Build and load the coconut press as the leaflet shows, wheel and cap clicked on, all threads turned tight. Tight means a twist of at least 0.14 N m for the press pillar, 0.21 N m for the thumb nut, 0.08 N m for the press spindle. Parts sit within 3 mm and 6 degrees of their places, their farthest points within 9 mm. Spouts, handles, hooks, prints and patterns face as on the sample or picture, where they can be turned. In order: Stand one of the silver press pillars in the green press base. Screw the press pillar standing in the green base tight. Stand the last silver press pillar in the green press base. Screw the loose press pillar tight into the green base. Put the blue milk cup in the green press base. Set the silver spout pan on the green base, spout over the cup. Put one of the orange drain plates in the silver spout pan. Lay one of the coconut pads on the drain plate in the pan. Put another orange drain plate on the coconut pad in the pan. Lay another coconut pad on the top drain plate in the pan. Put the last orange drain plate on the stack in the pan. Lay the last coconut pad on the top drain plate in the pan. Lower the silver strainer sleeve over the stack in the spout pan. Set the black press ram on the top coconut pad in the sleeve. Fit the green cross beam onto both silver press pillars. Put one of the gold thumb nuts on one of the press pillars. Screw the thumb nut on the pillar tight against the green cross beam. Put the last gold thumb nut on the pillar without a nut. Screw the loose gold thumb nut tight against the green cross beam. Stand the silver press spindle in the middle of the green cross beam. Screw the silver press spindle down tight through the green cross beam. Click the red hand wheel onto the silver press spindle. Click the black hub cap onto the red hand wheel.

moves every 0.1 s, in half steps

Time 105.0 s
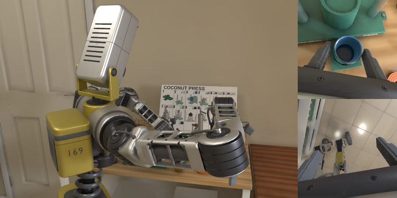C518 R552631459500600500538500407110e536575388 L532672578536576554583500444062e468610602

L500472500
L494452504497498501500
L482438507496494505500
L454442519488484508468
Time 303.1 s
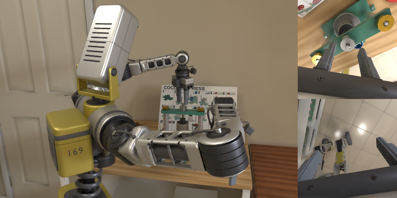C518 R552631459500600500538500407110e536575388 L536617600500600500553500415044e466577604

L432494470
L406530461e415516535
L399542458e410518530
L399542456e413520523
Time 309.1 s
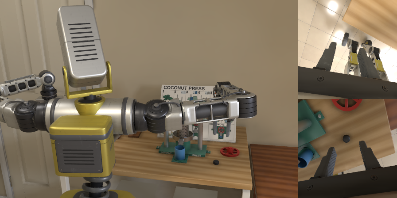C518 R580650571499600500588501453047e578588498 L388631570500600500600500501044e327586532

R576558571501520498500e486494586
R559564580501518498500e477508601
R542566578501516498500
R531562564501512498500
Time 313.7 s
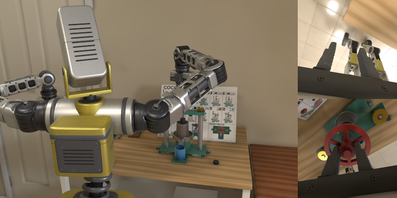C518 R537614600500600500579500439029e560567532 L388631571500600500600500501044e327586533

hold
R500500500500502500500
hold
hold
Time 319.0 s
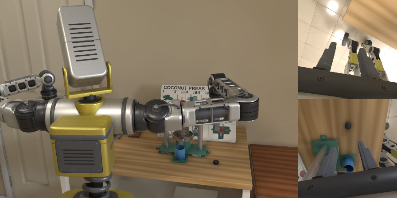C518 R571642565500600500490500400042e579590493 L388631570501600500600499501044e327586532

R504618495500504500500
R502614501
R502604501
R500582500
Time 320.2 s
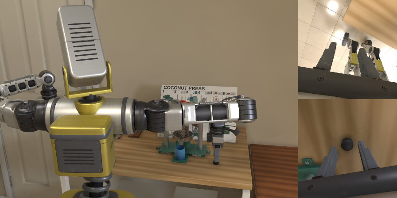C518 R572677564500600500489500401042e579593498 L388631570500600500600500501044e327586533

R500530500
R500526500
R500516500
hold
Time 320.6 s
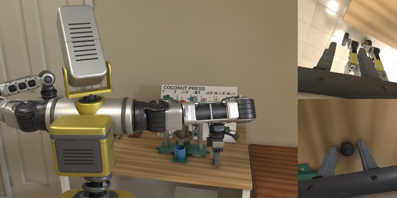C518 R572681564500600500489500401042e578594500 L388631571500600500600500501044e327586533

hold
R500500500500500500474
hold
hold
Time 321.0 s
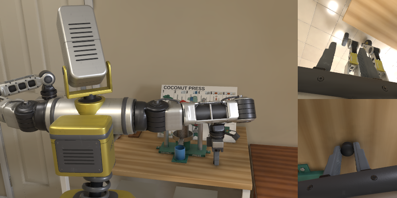C518 R572681564500600500489500401025e578594500 L388631570500600500600500501044e327586533

hold
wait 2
R500480500
R500458500
R500428500
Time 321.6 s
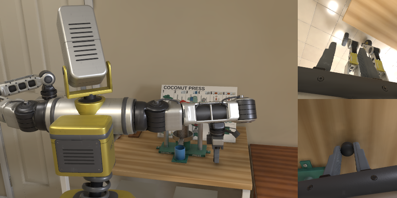C518 R572677564500600500489500401025e579594498 L388631571500600500600500501044e327586533

R499402502
R497384503
R492378508
R480380520
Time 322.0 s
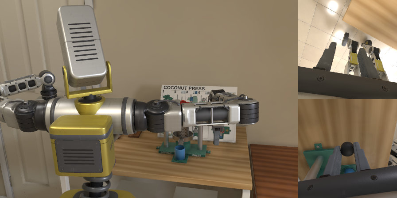C518 R571653565500600500489500401025e579592493 L388631570500600500600500501044e327586533

R468386534
R451398551498498499500
R440410563500496500500e484452576
R431420572
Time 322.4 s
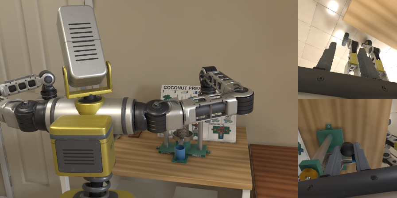C518 R561630575500600500490500400025e577585506 L388631570500600500600500501044e327587533

R429426576500498500500
R427430577
R428432575500496500500
R432442571
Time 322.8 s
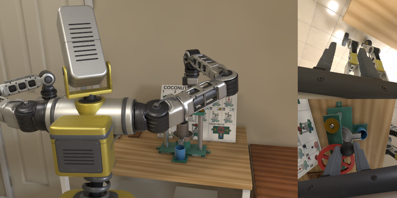C518 R545614592500600499492499400025e568574525 L388631571500600500600500501044e327587533

R443458560502498501500
R467494536
R489522510
R500524500
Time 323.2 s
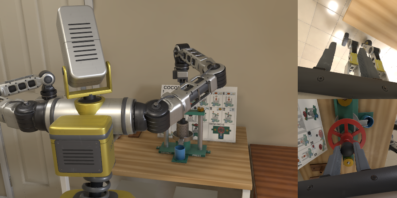C518 R536611600500600500493500400025e561571534 L388631571500600500600500501044e327587533

hold
hold
hold
R504506500
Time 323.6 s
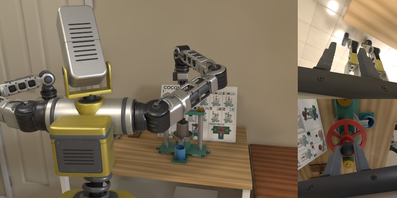C518 R537613600500600500493500400025e561572533 L388631571500600500600500501044e327587533

R506512501
R504518502
R502518501
R500510500
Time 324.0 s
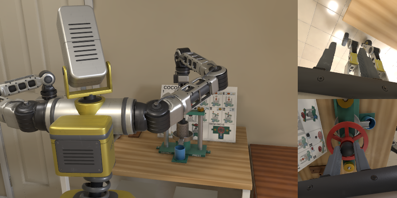C518 R537616600500600500493500400025e562573533 L388631570500600500600500501044e327587533

R500504500
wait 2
R500508500
R500516500
R500522500e501498498
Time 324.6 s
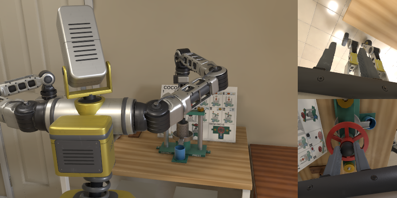C518 R537616600500600501493501400025e562573533 L388631570501600500600499501044e327586533

R500528500e501500498
Re502508501
hold
hold
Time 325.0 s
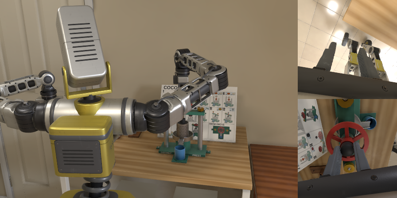C518 R537616600500600501493501400025e562573533 L388631570501600500600499501044e327587533

R502518501
R502510501
R502502501
R500496500
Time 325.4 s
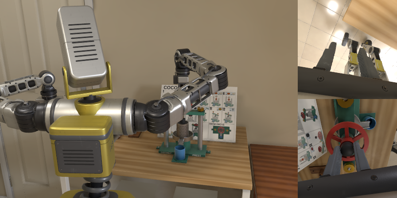C518 R537616600500600500493500400025e562573533 L388631570500600500600500501044e327587533

hold
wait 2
R500494500500500500513
hold
hold
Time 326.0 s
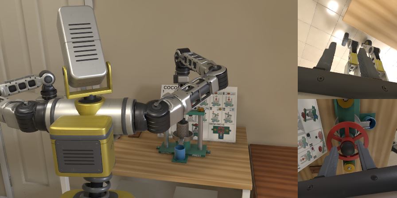C518 R537615600500600500493500400038e562572533 L388631571500600500600500501044e327587533

R500502500
R500492500
R500474500
R490458487500500500540
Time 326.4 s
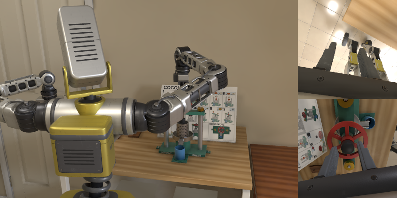C518 R537613600500600500493500400038e561571533 L388631571500600500600500501044e327587533

R475450467500500500540
R456452441500500500540
R439464421499500502523
R433476414
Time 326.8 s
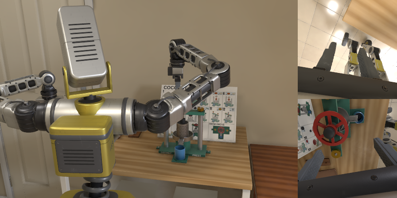C518 R528603588499600501493500400101e564568528 L388631570500600500600500501044e327587533

R436480417498500499500e510484472
R447484431
R463490451
R479496473
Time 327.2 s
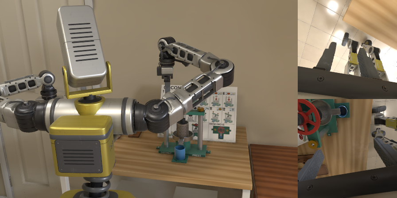C518 R517600573500600500493500400101e565566524 L388631570500600500600500501044e327587533

hold
R498500499
hold
hold
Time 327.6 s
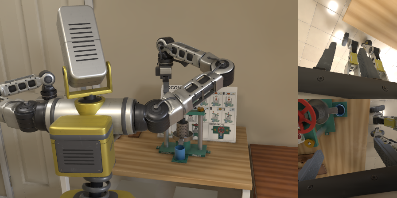C518 R516599572500600500493500400101e565565523 L388631570500600500600500501044e327587533

R500500500
hold
hold
hold
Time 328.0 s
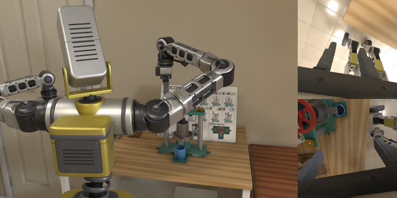C518 R516599572500600500493500400101e565565523 L388631570500600500600500501044e327587533

done
